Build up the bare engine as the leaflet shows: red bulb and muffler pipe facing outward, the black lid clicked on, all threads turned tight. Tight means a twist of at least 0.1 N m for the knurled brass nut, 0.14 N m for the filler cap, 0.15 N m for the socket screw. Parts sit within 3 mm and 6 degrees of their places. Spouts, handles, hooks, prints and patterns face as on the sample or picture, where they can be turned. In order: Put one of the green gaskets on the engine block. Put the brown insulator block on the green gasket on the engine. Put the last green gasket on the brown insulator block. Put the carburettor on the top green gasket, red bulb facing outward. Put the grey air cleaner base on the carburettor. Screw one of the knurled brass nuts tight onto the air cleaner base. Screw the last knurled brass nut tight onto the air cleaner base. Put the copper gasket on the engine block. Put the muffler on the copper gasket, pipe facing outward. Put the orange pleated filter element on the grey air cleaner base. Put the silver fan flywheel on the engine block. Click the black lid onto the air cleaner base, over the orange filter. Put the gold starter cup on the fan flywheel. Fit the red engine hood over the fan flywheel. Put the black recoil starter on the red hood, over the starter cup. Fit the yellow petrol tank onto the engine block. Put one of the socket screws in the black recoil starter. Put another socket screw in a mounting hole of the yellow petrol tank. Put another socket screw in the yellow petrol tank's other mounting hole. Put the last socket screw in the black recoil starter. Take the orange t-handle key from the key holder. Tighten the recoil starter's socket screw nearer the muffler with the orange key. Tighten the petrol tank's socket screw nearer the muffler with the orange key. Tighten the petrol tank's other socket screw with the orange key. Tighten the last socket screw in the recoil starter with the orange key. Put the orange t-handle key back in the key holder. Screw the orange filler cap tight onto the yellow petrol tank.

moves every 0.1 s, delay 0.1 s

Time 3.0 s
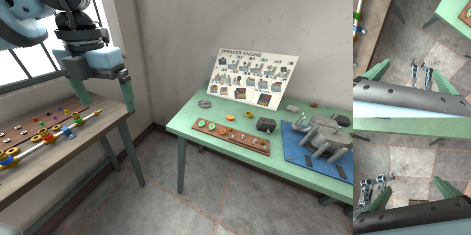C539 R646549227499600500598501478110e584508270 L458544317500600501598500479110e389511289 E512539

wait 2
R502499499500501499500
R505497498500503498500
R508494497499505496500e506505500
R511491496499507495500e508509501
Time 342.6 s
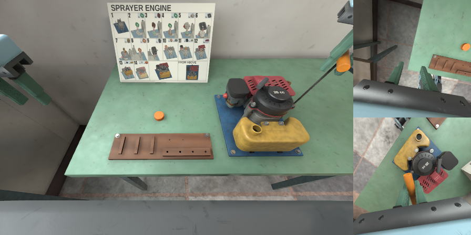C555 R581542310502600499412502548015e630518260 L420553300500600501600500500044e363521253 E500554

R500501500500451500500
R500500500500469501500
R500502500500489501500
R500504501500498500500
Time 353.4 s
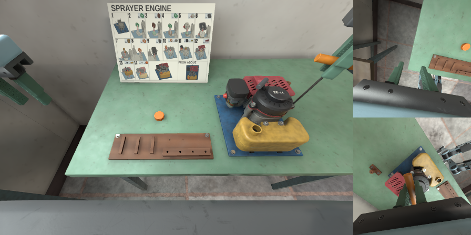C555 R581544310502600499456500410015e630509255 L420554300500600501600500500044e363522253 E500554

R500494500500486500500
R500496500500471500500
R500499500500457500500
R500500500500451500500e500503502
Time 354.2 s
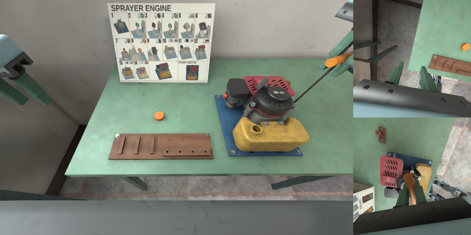C555 R581542310501600500551499414015e631511257 L420554300500600501600500500044e363522253 E500554

R500500500499449500500
R500500500500449500500e500504502
R500500500500450500500
R500499499500450500500
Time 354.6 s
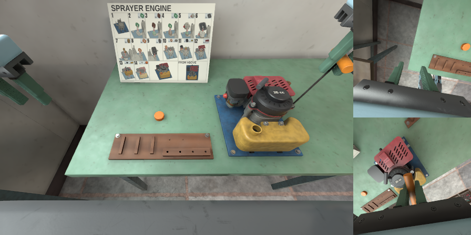C555 R581542310501600499596499473015e630513257 L420553300500600501600500500044e363521253 E500554

R500500500500450500500e500503502
R500500500500449500500
R500500500500449499500
R500500500500450499500e500503502
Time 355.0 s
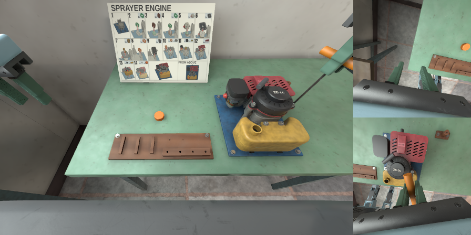C555 R581542310501600499588499547015e631514258 L420553300500600501600500500044e363521253 E500554

R500500500500450500500
R500500500500450500500
R500501500500450500500e500503501
R500500500500449500500
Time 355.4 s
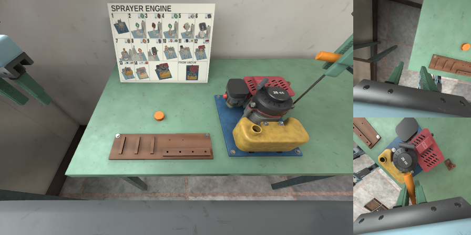C555 R581542310502600500532500595015e631517260 L420554301500600501600500500044e363522253 E500554

R500499500500449500500
R500500500500450500500
R500500500500453500500e500502501
R500501500500471500500
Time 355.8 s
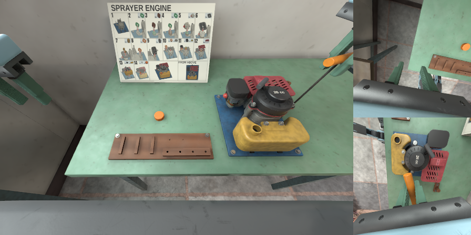C555 R581542310501600500457501590015e630518260 L420553300500600501600500500044e363521253 E500554

R500502500500490500500
R500504501
R500504501
R500503500500500500500
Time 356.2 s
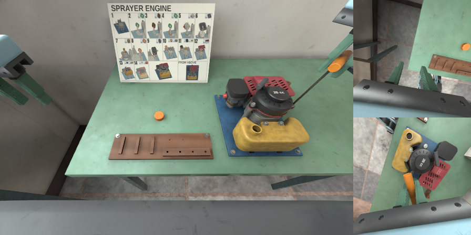C555 R581543311501600499435501576015e631519261 L420554301500600501600500500044e363522253 E500554

hold
hold
R500501500500518500500
R500501500500536500500
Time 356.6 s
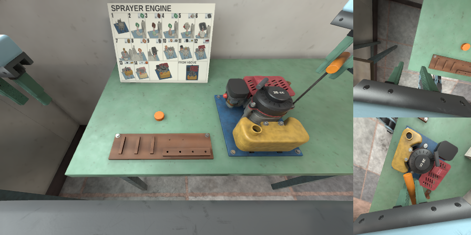C555 R581544311501600500435501576015e631519260 L420554301500600501600500500044e363522253 E500554

R500501500499543500500e500496498
R500501500499543500500
R500501500500543500500
R500501500500543500500
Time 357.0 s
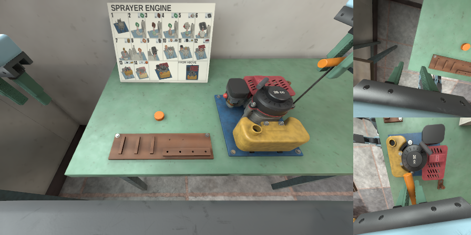C555 R581544311501600499489501599015e631518260 L420553300500600501600500500044e363521253 E500554

R500500500500543500500e501496497
R500500500500542500500
R500500500500534500500
R500500500500525500500
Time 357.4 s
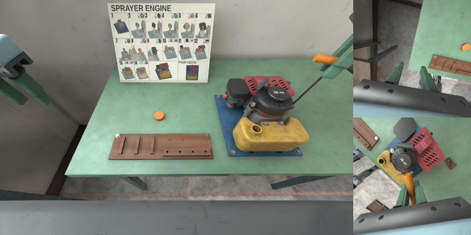C555 R581544311502600499551500586015e631517259 L420553301500600501600500500044e363521253 E500554

R500500500500521500500
R500500500500520500500e501497497
R500500500500520500500
R500500500500520500500
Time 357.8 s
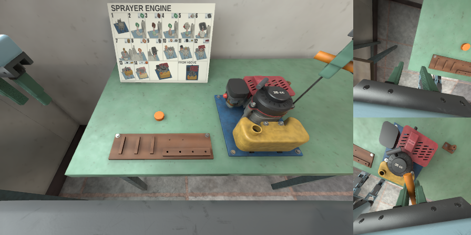C555 R581544311502600499577499563015e631516259 L420554300500600501600500500044e363521253 E500554

R500500500500520500500
R500500500500521500500
R500500500500521500500
R500500500500520500500e500496498
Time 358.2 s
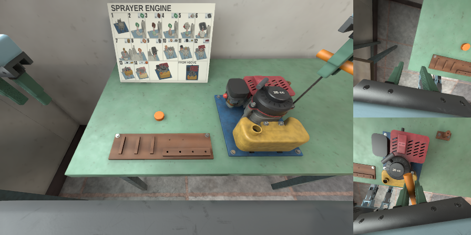C555 R581544311502600499593499537015e631515259 L420553300500600501600500500044e363521253 E500554

R500500500500499500500
hold
hold
hold
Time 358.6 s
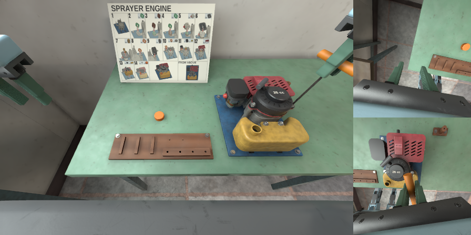C555 R581544311502600499595499530015e631515258 L420554301500600501600500500044e363522253 E500554

hold
R500500500500511500500
R500500500500520500500
R500500500500514500500
R500500500500505500500
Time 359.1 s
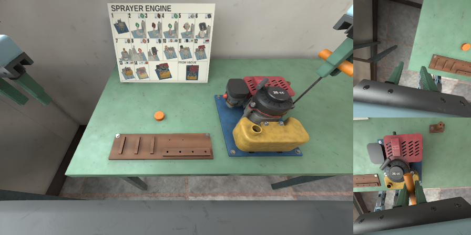C555 R581544311502600499599499516015e631515258 L420554301500600501600500500044e363522253 E500554

R500500500500502500500
hold
hold
R500500500500508500500
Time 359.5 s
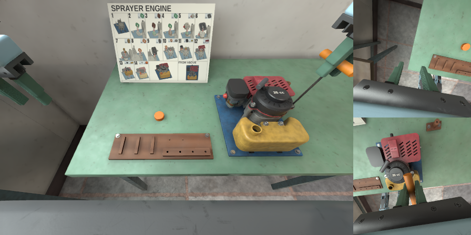C555 R581544311502600499599498511015e631515258 L420554301500600501600500500044e363522253 E500554

R500500500500514500500
R500500500500510500500
hold
hold
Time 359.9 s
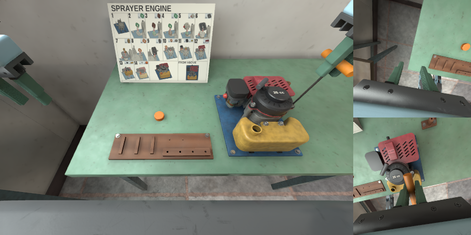C555 R581544311502600499600498499015e631515258 L420554301500600501600500500044e363522253 E500554

R500500500500496500500
R500499500500491500500
R500496500500492500500
R500493500
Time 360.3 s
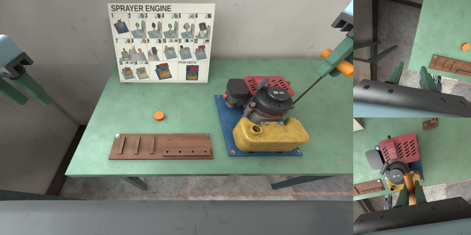C555 R581544311502600499600498505015e631515258 L420554301500600501600500500044e363522253 E500554

R500494500500499500500
hold
hold
hold
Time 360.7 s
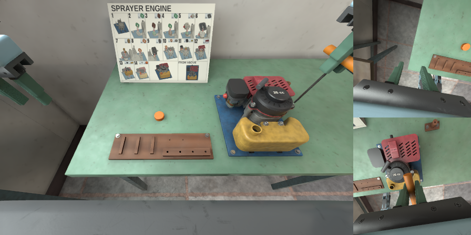C555 R581542311502600499600499509015e630514259 L420554301500600501600500500044e363522253 E500554

R499488499500496500500
R499477499500488500500
R497481497500471500500
R496491495501455500500e499499501
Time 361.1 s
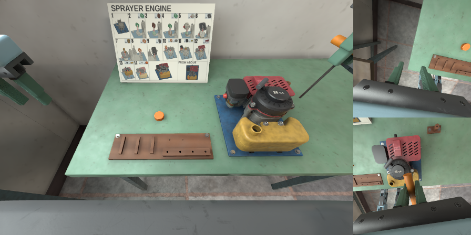C555 R581536310501600500597499522015e629513259 L420554301500600501600500500044e363522253 E500554

R496498494501448500500e501503500
R496499494501447500500e501505501
R495500494500446500500e501504501
R495500494500446500500e500502501
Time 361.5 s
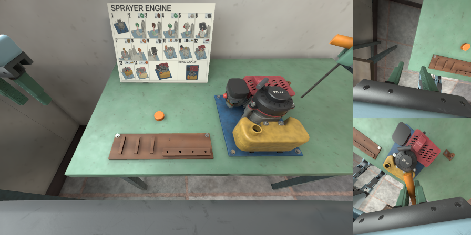C555 R579534308501600501554499584015e629514260 L420553300500600501600500500044e363522253 E500554

R495500494500446500500
R496500494500446500500e500504502
R496500494500446500500e500500500
R495500494500446500500
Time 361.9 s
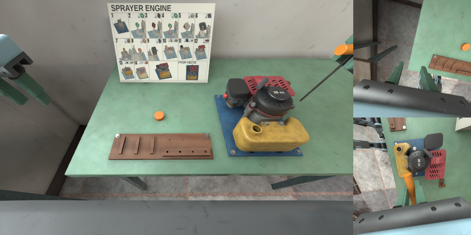C555 R577535305500600500475500597015e629515261 L420553300500600501600500500044e363522253 E500554

R495500494500446500500e500500500
R495500494500446500500e500498499
R496499494501446500500e500498499
R496500494501446500500e500500500
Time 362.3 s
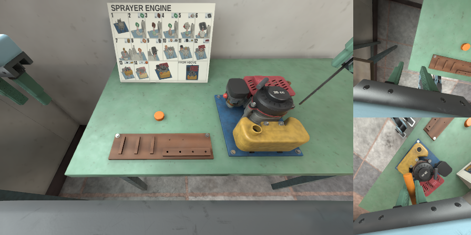C555 R575534302500600499412501548015e629515261 L420553300500600501600500500044e363521253 E500554

R496501494500446500500e500500500
R496504495500447499500e500500500
R496519496500455499500e503507499
R497533497500466500500
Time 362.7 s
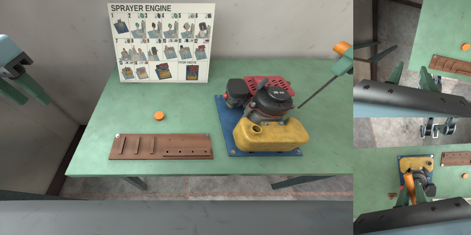C555 R573536300502600499404501471015e629515261 L420554300500600501600500500044e363521253 E500554

R499533498500482500500
R500524499500494500500
R500512500
hold
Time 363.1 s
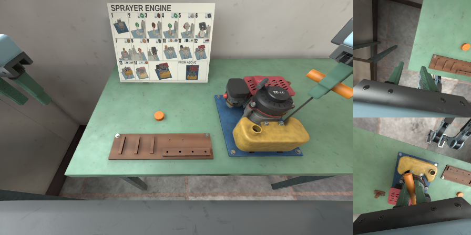C555 R572549299502600499414501449015e632521260 L420553300500600501600500500044e363521253 E500554

hold
R500501500
R500502500501500500500
R500503500
R500503500500504500500
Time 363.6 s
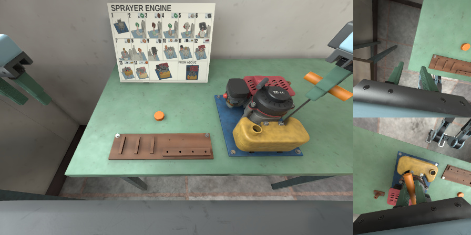C555 R572549299502600500414501449015e632521259 L420553300500600501600500500044e363521253 E500554

R500502500500521500500
R500501500500540500500e501496497
R500500500500549501500
R500500500500551501500
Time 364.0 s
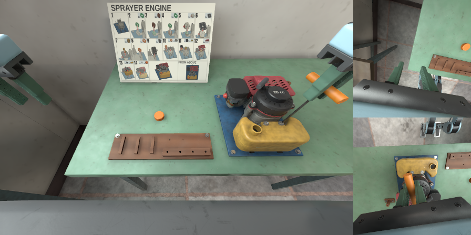C555 R572550299502600500401502488015e632521259 L420553300500600501600500500044e363521253 E500554

R500500500500551500500e500495498
R500500500500547500500
R500501500500529500500
R500501500500510500500
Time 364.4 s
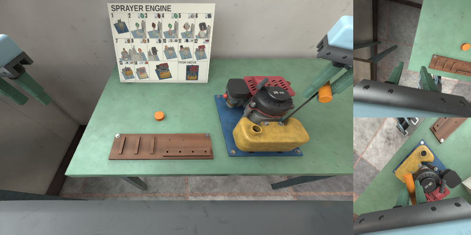C555 R572550299501600500416501555015e633520258 L420554301500600501600500500044e363521253 E500554

hold
hold
R500501500500522500500
R500501501500544500500e500494497
